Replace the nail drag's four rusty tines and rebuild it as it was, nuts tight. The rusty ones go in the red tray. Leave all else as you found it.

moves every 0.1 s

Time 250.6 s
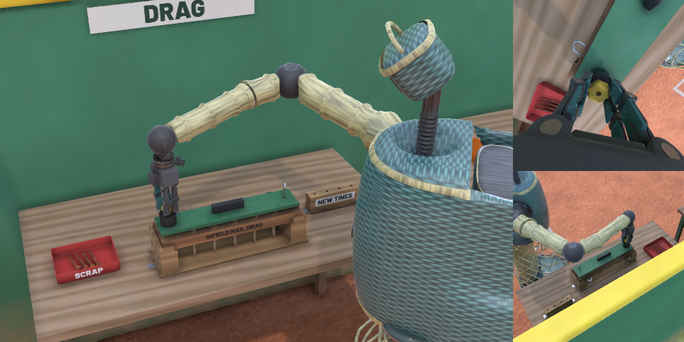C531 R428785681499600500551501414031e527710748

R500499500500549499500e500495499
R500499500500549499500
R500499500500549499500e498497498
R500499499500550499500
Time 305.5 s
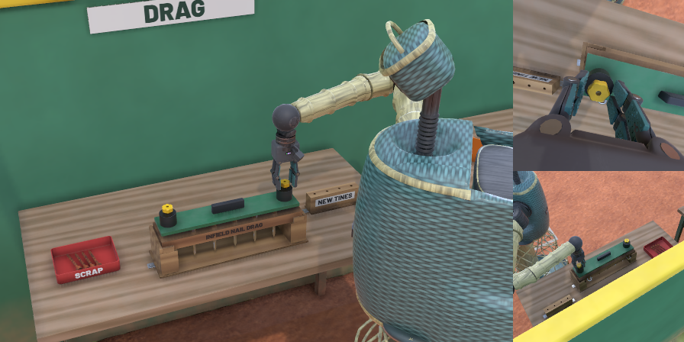C531 R521785717500600500408500461044e625721778

R500500499500450500500
R500500499500451500500
R500499499500451500500
R500499500500451500500
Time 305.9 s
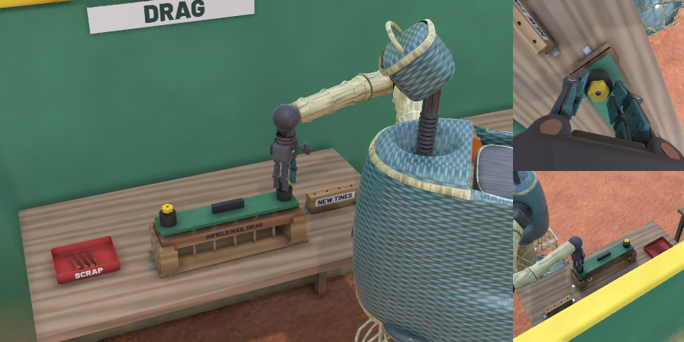C531 R521785717500600500460500408044e624720778

R500500500500451500500
R500500499500451500500
R500500499500450500500e501503501
R500499499500451500500
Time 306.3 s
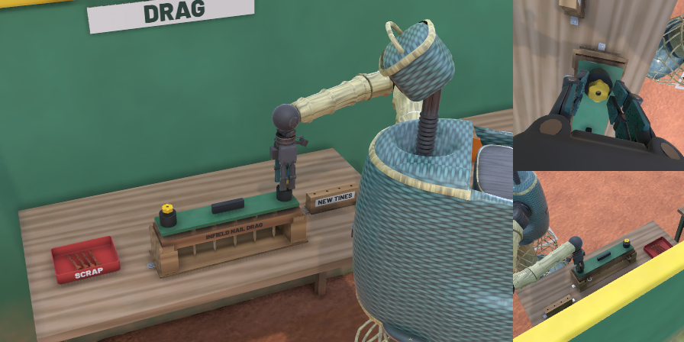C531 R521785717500600500534500406044e624720778

R500500499500451500500
R500499499500451500500
R500499500500451500500
R500500500499450500500
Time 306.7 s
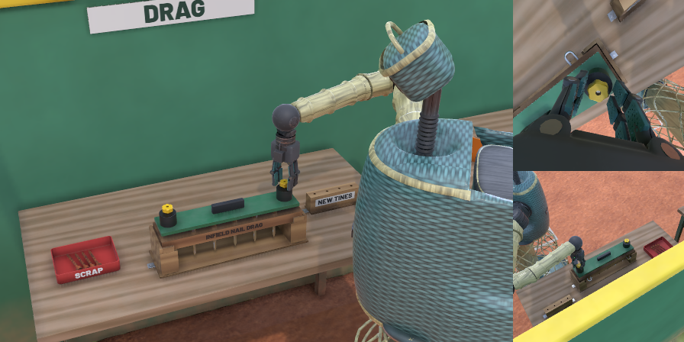C531 R521785717500600500589500455044e624720778

R500500499499450500500
R500500499500451500500
R500499499500451500500
R500499499500451500500e500503501
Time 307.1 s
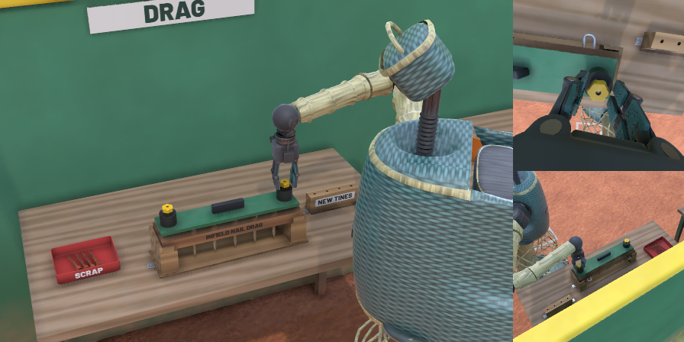C531 R521785717500600500596500529044e624720778

R500500500500451501500
R500501500500451500500
R500499499500450500500
R499499499499450500500
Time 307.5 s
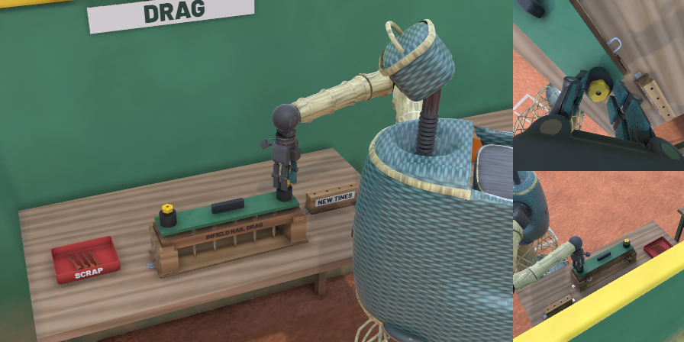C531 R521785717500600500549500587044e624720778

R500499499499451500500
R500500500500451500500
R500500500500457500500
R500500499500476500500
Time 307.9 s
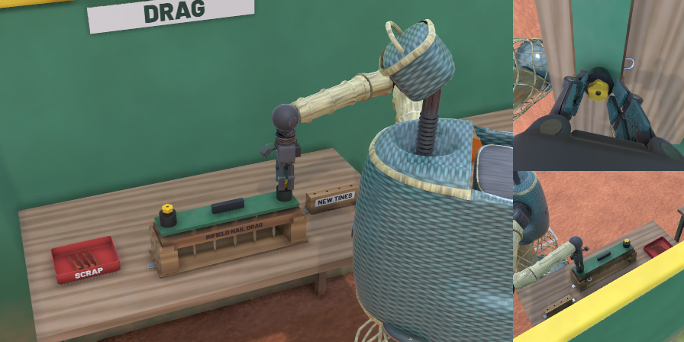C531 R521785717500600500485500599044e624720778

hold
R500499499
R500499499500500500460
R500500500500500500460
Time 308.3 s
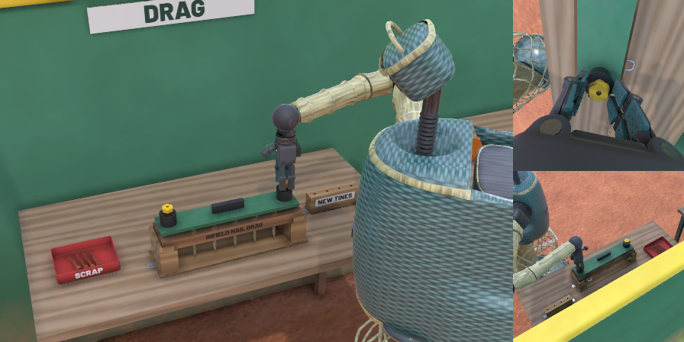C531 R521785717500600500483500598038e624720778

R500500500500500500460
R500500499500500500490
R500500499500501500490
R500500499500501500490
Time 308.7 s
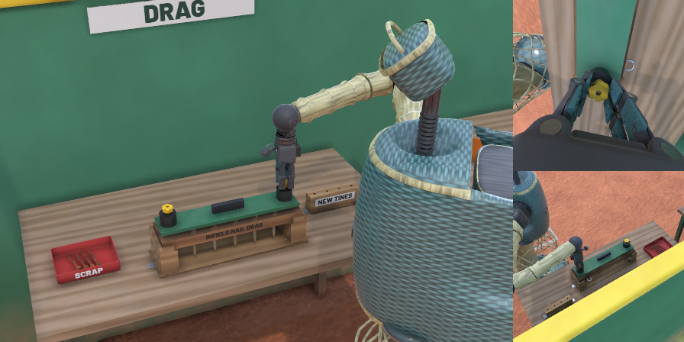C531 R521785717500600500483500599032e624720778

R500500499500500500500
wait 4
R500500499500521500500
R500500499500542500500
R500500499500549500500e500503500
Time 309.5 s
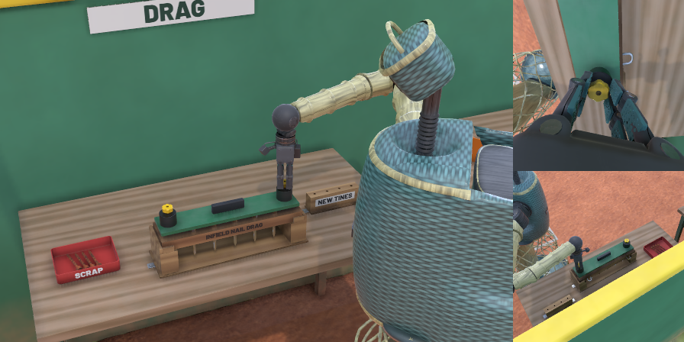C531 R521785717500600500515500599032e624720778

R500500499500549500500
R500499499501549500500
R500499499501549500500
R500499499501549500500
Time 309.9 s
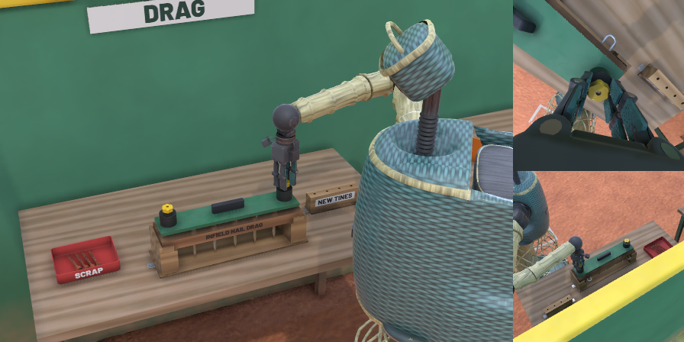C531 R521785717500600500578500562032e625720778

R500499500501549499500
R500499500500549499500
R500499500500550499500
R500499500500550499500e497503500
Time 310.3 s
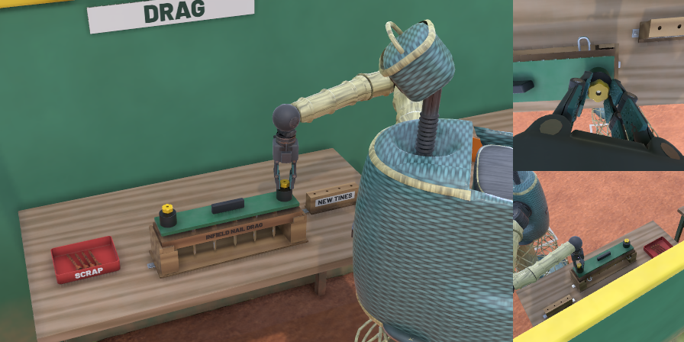C531 R521785717499600500600501491032e625720778

R500499499500549499500
R500499499500549499500
R500499499500549499500
R500499499500549499500
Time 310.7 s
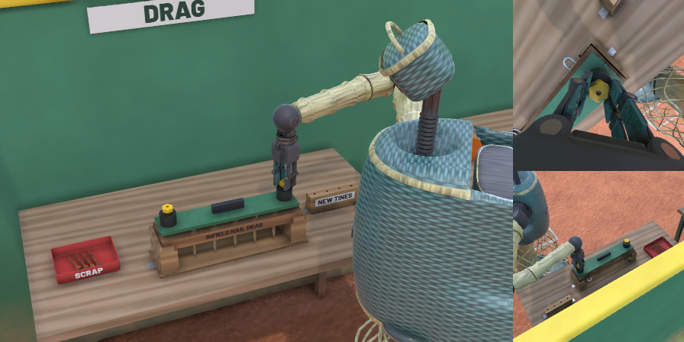C531 R521785717499600500567501426032e625721778

R500499499500550499500
R500499499500549499500
R500499499500549499500
R500499499500549499500
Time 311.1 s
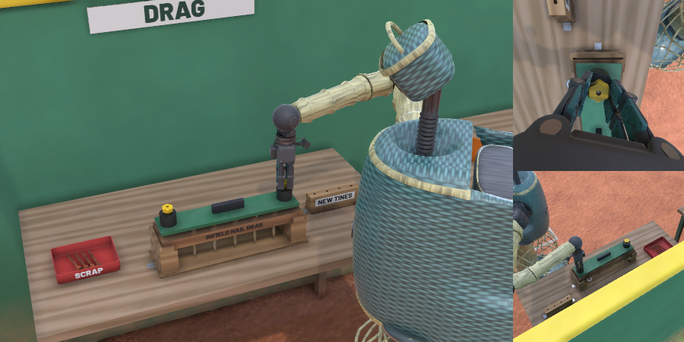C531 R521785717499600500498500400032e624720778

R500499499500550499500
R500499499500550499500
R500499499500549500500e499503500
R500499499500549500500
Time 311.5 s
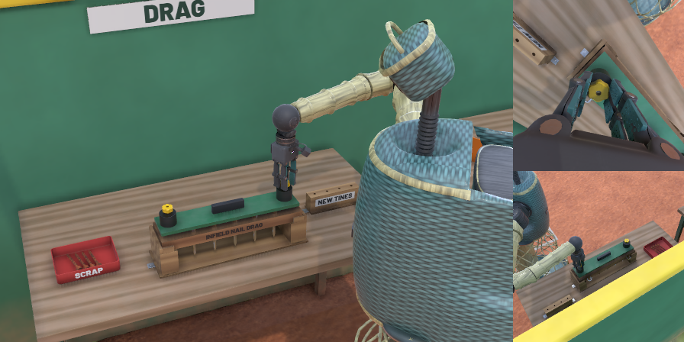C531 R521786717500600500429500429032e624720778

R500499499500549499500
R500499499500549499500
R500499499500550499500
R500499499500549499500
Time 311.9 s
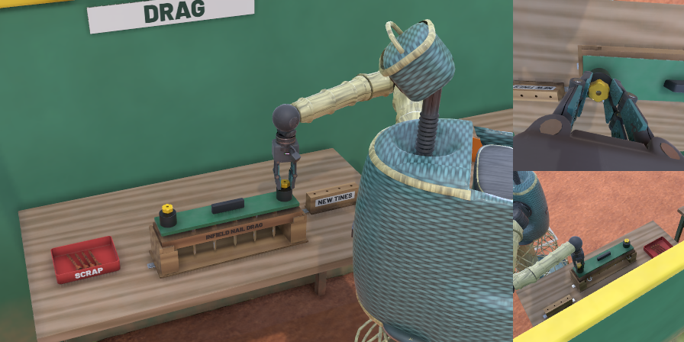C531 R521786717500600500400500497032e625720778

R500499499500549499500
R500499499500530499512
R500499499500491499500
R500499499500462499500
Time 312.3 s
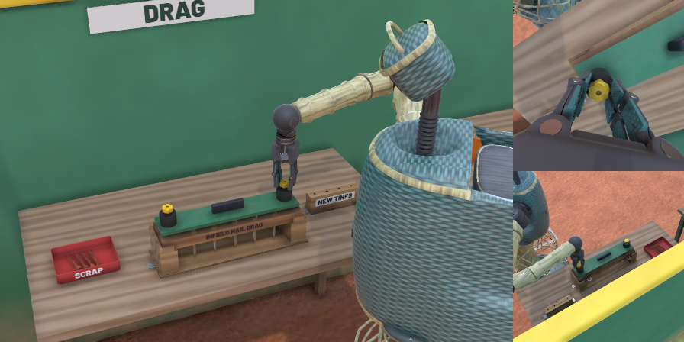C531 R521785717500600500405500531043e625720778

R500499499500452500500e498504500
R500499499500450500500
R500500500499450500500
R499499500499450500500
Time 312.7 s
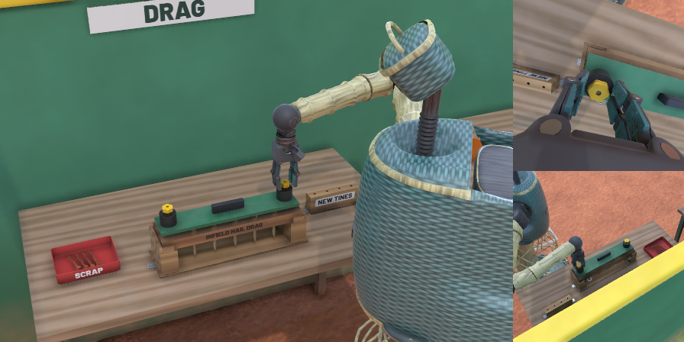C531 R521785717500600500409500458044e624721778

R500500499500451500500
R500500499500451500500
R500500499500451500500
R500499499500451500500
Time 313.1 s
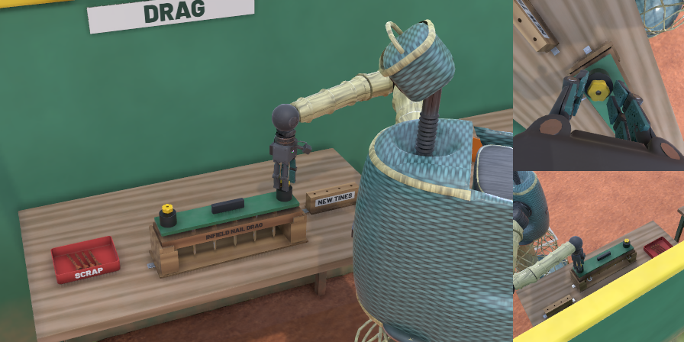C531 R521785717500600500463500407044e624720778

R500499499500450500500
R500500500500451500500
R500500500500451500500
R500499499499451500500
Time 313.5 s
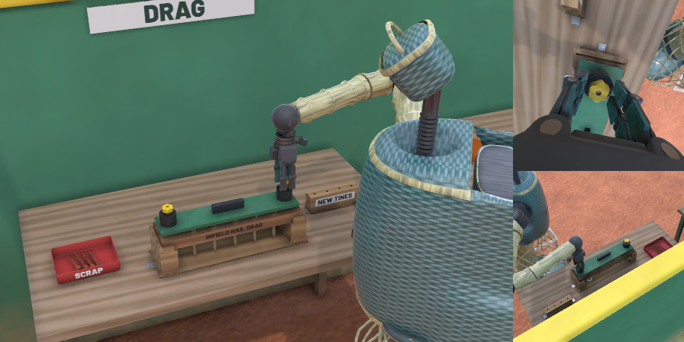C531 R521785717500600500537500407044e624720778

R500499499499451500500e501505501
R500500499500450501500
R500501500500451501500
R500499500500451500500
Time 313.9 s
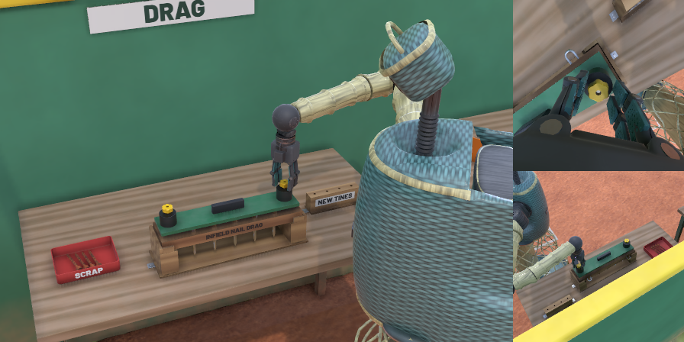C531 R521785717500600500591500458044e625721778

R500499499500451500500
R500500499500451500500
R500500499500450500500
R500499499500450500500
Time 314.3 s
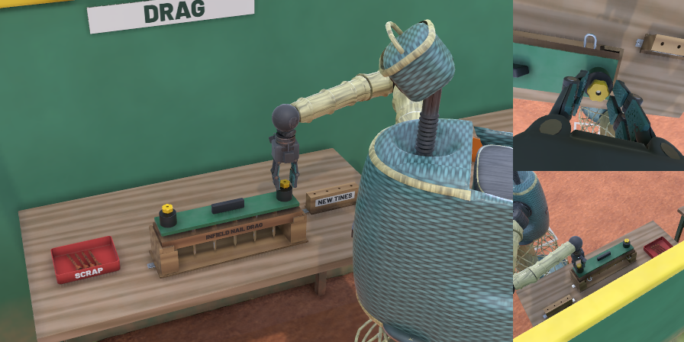C531 R521785717500600500595500532044e624721778

R500499499499451500500
R500500500499451500500
R500500500500451500500
R500500499500451500500
